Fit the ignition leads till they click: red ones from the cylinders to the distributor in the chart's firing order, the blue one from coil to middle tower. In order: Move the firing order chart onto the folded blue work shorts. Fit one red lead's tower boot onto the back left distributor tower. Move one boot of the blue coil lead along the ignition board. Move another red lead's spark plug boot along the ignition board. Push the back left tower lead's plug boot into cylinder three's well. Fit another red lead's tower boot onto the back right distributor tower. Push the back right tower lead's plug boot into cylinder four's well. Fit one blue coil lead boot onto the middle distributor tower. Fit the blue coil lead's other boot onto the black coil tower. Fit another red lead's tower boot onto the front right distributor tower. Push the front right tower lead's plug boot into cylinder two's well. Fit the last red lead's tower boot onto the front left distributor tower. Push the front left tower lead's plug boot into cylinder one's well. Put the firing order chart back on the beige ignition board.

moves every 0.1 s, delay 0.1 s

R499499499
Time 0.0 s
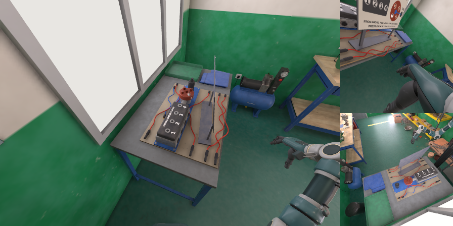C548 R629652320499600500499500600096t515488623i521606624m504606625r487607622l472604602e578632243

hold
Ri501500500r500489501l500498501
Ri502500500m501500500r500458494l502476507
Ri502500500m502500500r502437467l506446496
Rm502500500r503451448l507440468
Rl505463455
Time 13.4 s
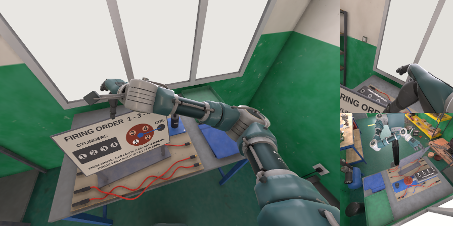C548 R444585339448584514462462584096t515488623i523606624m506606625r490540566l479539560e557583310

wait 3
R497500498
R497500497
hold
hold
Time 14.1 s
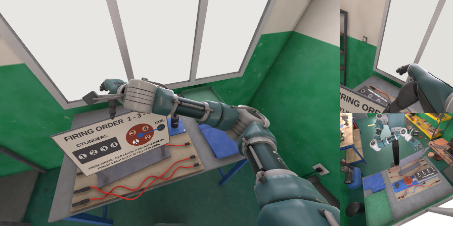C548 R443585338448584514462462584096t515488623i523606624m506606625r490540566l479539560e557583310

hold
R500507497t500504501i500493501m500496500
R500514496t500510501i500487501m500490500
R500519495499500500500t500511501i500486501m500488500
R500520495t500513500i501489500m500488500
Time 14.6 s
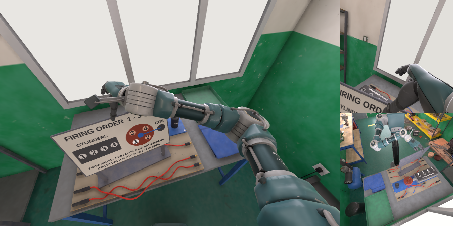C548 R444588338448584514462462584092t515493624i523598626m506602625r490540566l479539560e557585310

R501521494t500512500i501489500m500488500
R501520495t500512500i500489500m500488500
R501520495t500511500i500496500m500488500
R500520495t500504500i500495500m500495500
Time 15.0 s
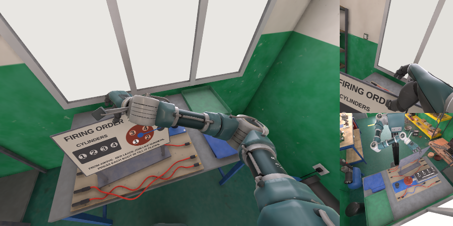C548 R444596336448584513462463585061t515508624i524582626m506586625r490540566l479539560e559591307

R500518495t500503500m500496500e505507495
R500515495t500501500i500499500e505505496
R500509497t500509499i499496499m500494499r500501498l500500498e503505497
Rt501516498i499492499m500492498r500500497l501500497
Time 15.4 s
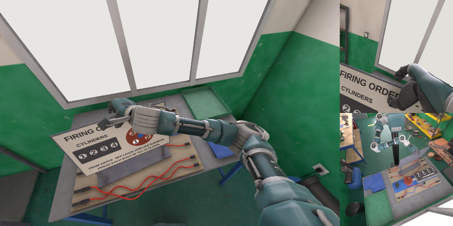C548 R445603335447584514462462584049t515514624i524578626m506578625r490540565l479539560e560595305

R499507499499500500500t499500500i501500500m500501500r500499501l501500500
R499506499t499494501i501503501r500499502
Rl500500502
Rt500504500i500495500m500496500r500499503
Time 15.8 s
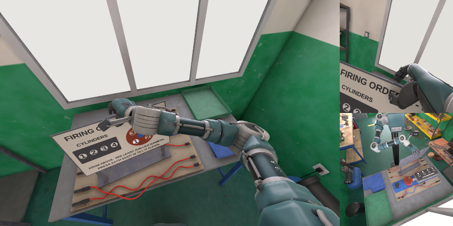C548 R445603335448584514461462584044t515518624i524577626m506577625r490541564l479539559e560595305

Rr500499502
Ri500494500m500495500
Rt500504500i500494500m500496500
Rt500503500i500494500m500496500
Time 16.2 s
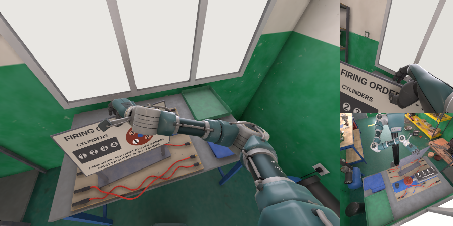C548 R445603335448584514461462584035t515522624i524571626m506573625r490541565l479539560e560595305

Rt500503500i500494500m500496500
Rt500504500i500494500m500496500
Rt500504500i500494500m500496500
Rt500504500i500494499m500496500
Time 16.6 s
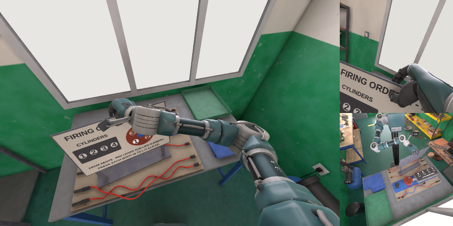C548 R445603335448584514461462584025t515526624i524564626m506568625r490541565l479539560e560595305

Rt500499500i500494500m500496500
Ri499494500m500496500
Ri499495500m500496500
Ri500494500m500496500
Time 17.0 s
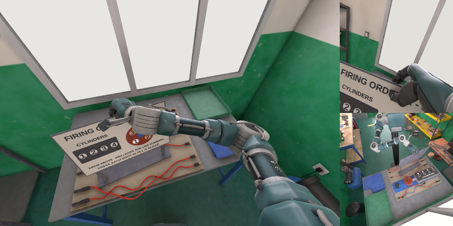C548 R445603335448584514461462584018t515526624i524556626m506562625r490541565l479539560e560594305

Rm500496500
Ri500498499m500495500
Rm500495500
Rm500495500
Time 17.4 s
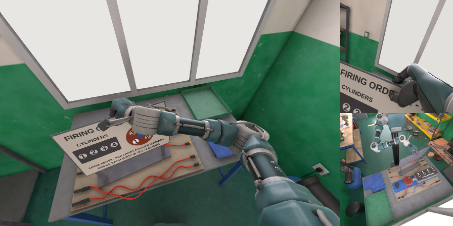C548 R445603335448584514461462584014t515526624i524553626m506556625r490541564l479539560e560595305

Rm500495500
Rt501510498i499496498m500498498
Rt502522494i497491496m500494495r500500499l500500498
Rt503531489i496486494m499490493r500500497l501500497
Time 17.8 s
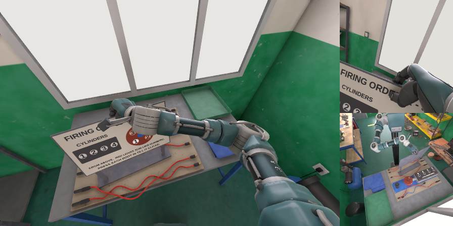C548 R445603335448584514461462584009t515527624i524551625m506551625r490541564l479539560e560595305

Rt503530488r500500497
R499503498i497484493m499492496r500500497l501501497
R501497495i497483492
R503490491t502527489r500501497l500500498
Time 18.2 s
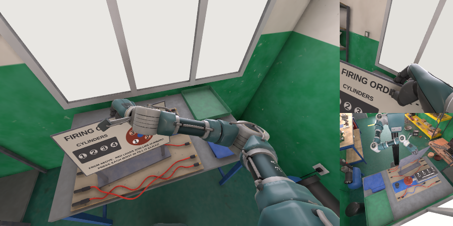C548 R445603334448584513461463584002t516532623i521552625m504548622r490542561l479539556e560595305

R505483487t502526490i498482492l500500498
R506477485
R507473486t502527489i497485493r500501497l500501498
R509475488
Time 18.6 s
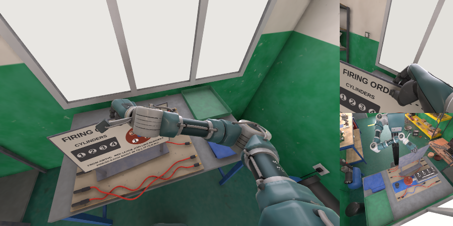C548 R447599329448584512462464585001t515533623i522549625m503547622r490543558l479540554e562593304

R514479491t502528489i497484493m502490495l500501498e513488501
R520484494e521489498
R530487501t501527489i497482492m501489494l500501499e531489493
R538490506t499529488i494484492m499491494e540490488
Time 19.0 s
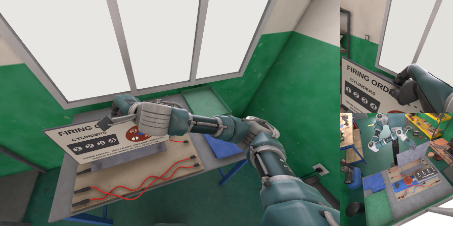C548 R453591326447584513462463585000t516533624i524549625m506546623r490543556l478541551e567590305

R543493511500501500500e545489483
R544495513e545490479
R543496514501501500500i494486494e544490475
R542496513i494487494m499488492e542489473
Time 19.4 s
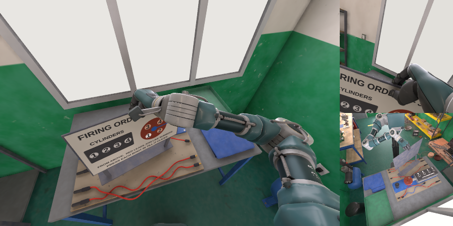C548 R470589331448584513462464585001t515532624i525547625m506548624r490543556l478542551e583585298

R541496512e539487472
R542496512501501500500t504530488m499487491e536486471
R542496512e533485470
R542496512e531484469
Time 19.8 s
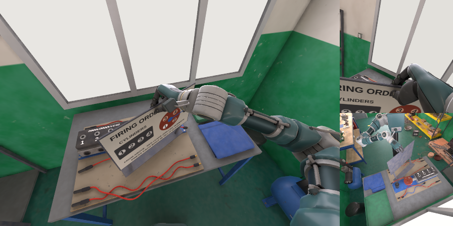C548 R488588337448584513463463585001t512532624i525546624m506549624r490543556l478542551e599581287

R542496512501501500500t506530487m499486490e528484469
R542496513e524484470
R542496513e521485471
R542497513501501500500e518486472
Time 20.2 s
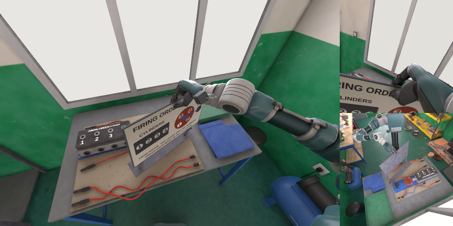C548 R506588342448584514464463586001t513531624i525546624m506549624r490543556l478542551e610574274

R542497512501502500500e516487473
R542497512501503500500e513487476
R542497512501503500500
R542498512500503500500t507530488m499486490
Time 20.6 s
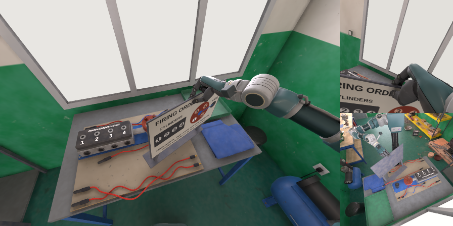C548 R524587348448584516466463586001t513532624i525546624m506548624r490543556l478542551e617569263

R542497512500504500500
R541498512501504500500
R541498512501503500500
R542498512501503500500
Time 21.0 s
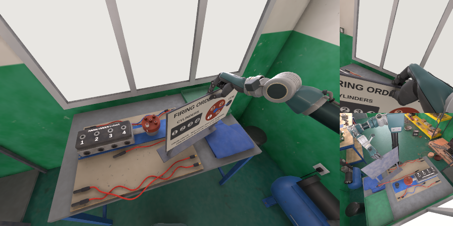C548 R542588354449584518470463588001t514531624i525547625m505548624r490543556l478542551e620566256

R542498512501503500500
R542498511501504500500
R542498511501504500500m499486490
R542498512500503500500
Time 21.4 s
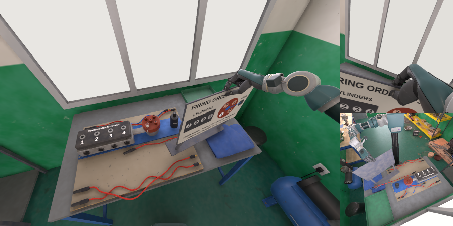C548 R560588360450584520474463589001t514531624i525547624m505548624r490543556l478542551e621565252

R541498512500503500500
R541497512501504500500
R541498511501504500500t507531487i494487493
R542497511501503500500e497503510
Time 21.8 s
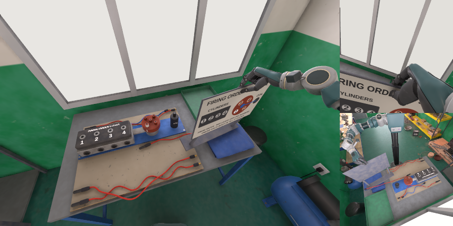C548 R581589367451584523479463590001t514531624i525547625m506547623r490543556l478542551e620566253

R542498512501503499500e496502513
R540498512501504500500
R533501509500503500500i497487494m498486489
R525504505500502500500
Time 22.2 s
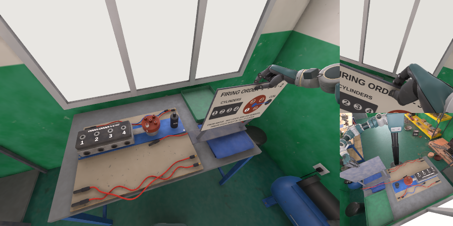C548 R598590372451584525483463591001t515532624i522548625m506547623r490543556l478542551e619568257

R513506502
R504508500
R499504499501501499500
Rt504530487m499489492
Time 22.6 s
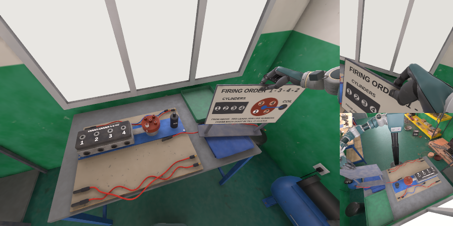C548 R603594374452584525483463591000t516532624i519549625m506545621r490543556l478542551e618570259

Rt501529488i500484493m499490493
R499496497500500500500
Rt497527488i499482491m499493495
Rt494528488i497482492m500496498
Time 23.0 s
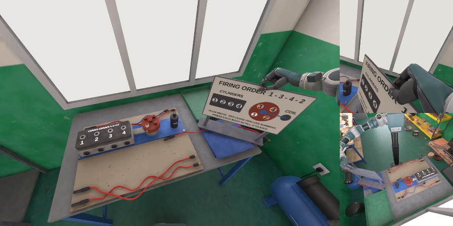C548 R604594374452584526484463591000t522533624i521550626m505540618r490543556l478542551e618570259

hold
hold
R498495497t493529488i496485493
hold
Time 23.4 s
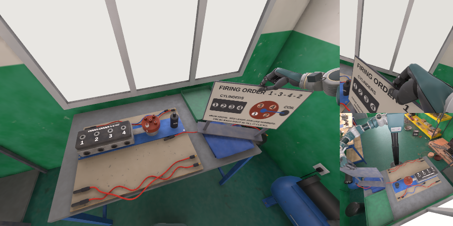C548 R604594374452584526484463591000t521532624i523549625m505542620r490543556l478542551e618570259

R498495498t493530487m500494495
hold
R498496498
Rt492529487
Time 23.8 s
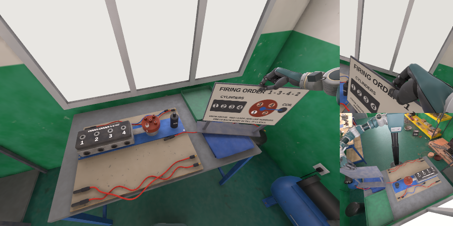C548 R603594374452584526484463591000t520532624i523549625m505543620r490543556l478542551e618570259

hold
hold
hold
Rt492529487
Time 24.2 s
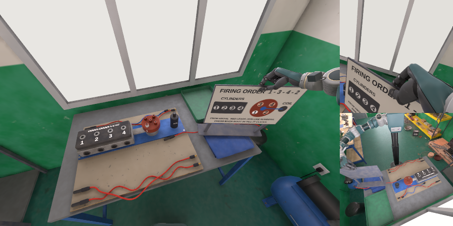C548 R603594374452584526484463591000t519532624i523549625m505544621r490543556l478542551e618570259

hold
hold
Rt491529487i496486494m500492495
hold
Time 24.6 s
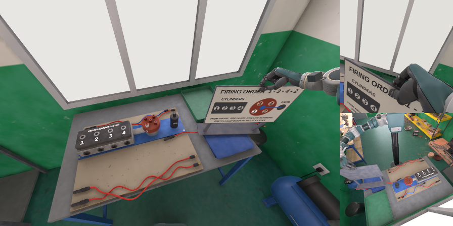C548 R603594374452584526484463591000t518532624i523549625m505545621r490543556l478542551e618570259

hold
hold
hold
hold
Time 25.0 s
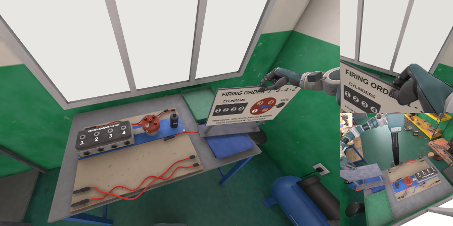C548 R603594374452584526484463592000t516532624i523548625m505546622r490543556l478542551e618570259

hold
hold
hold
hold
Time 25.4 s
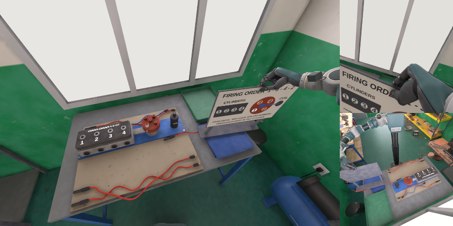C548 R603594374452584525484463592000t514532624i523548625m505546622r490543556l478542551e618570259

hold
hold
R501496492501499500500
R503495487i497488494m500489493
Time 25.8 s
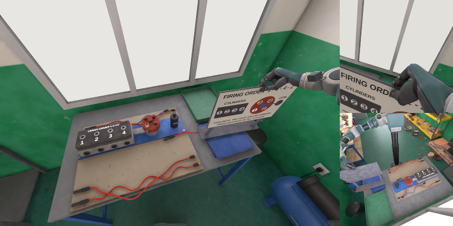C548 R603594374452584525484463592000t514532624i523548625m505546622r490543556l478542551e618570259

R505495484501498500500
R505495483
R504497484501498500500i494491496
R503497485
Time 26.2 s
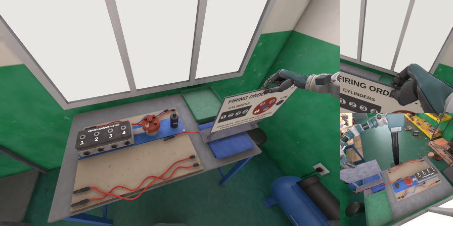C548 R605594369451584525482463591000t512531624i526547624m505547623r490543556l478542551e619568254

R502500489500499500500t500528488m499486490
R502502493t505527490i497489495m499484489
R500504496500499500500t508526490
R499507498
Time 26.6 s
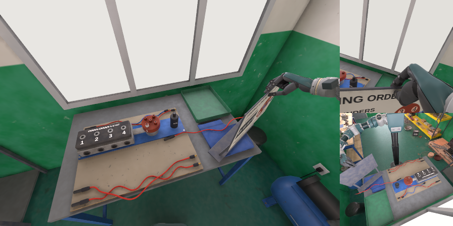C548 R607594365451584524481463591000t505534622i524546624m506550625r490543556l478542551e621567251

R498509503t510526491i495493497m498482487
R498510507t511525491m498481486
R498510511t511524491i494490495
R498510515t512523491i496486493m498479485
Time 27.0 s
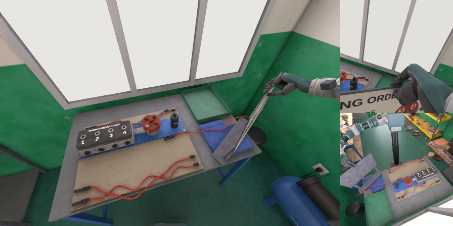C548 R607595367451583524480462590000t506535622i523548625m506552625r490543556l478542551e621569255

R498510517
R497511518t513524491i501484493m498480486
R497511517e493503518
R498510514e493504514
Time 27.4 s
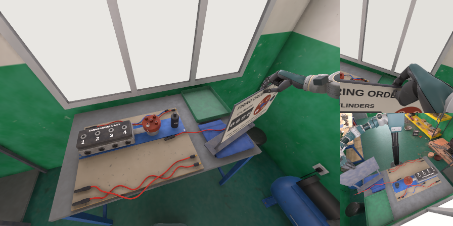C548 R606595373451584524480462590000t509535622i520550625m506550624r490543556l478542551e619571262

R499509508e495505509
Re498503504
hold
hold
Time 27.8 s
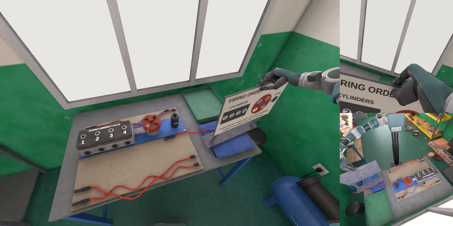C548 R606595377450584524480462590001t512535623i522551626m506550624r490543556l478542551e617571265

Rt507524492m498481486
hold
hold
R498510504t505515496i498488496m499488492
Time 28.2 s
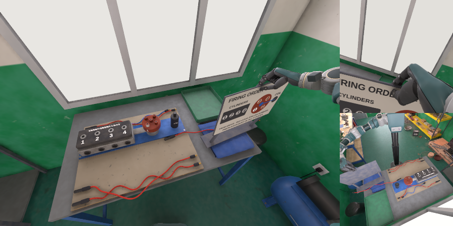C548 R606595377451583524480462590001t512535623i522551626m506550624r490543556l478542551e617571266

R496508508t501503499i500498499m500498499
R494507510t500499500i499500500m500501500
R493505510t500499500i499500500m500501500
R493502509t500498500i500504501m500501500
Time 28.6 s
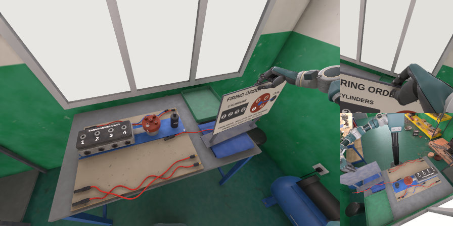C548 R604595380451584524480462591004t513533623i523553627m506551625r490543556l478542551e615572268

R492499508t499498499i500504500m500502499
R491497508t500493500i499504498m500510500r500498502l500499502
R491494508t502487500i500515499m500516501r500497504l501498503
R493486505t503481500i501518499m500520501r500498507l501498505
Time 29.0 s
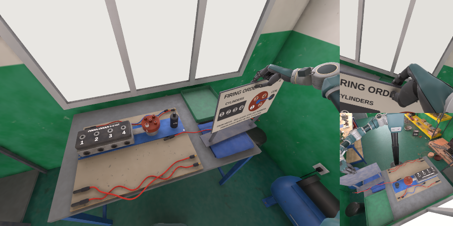C548 R601595384451584524480463591012t512528623i522555627m506555624r490543556l478541551e612572272

R496477502t504480500i501518500m500516501l500499503
R498471499t503484499i501511499r500500503l500500502
R500470498m500504500r500500502l500500502
R505471493t500502501i501502500r500500502
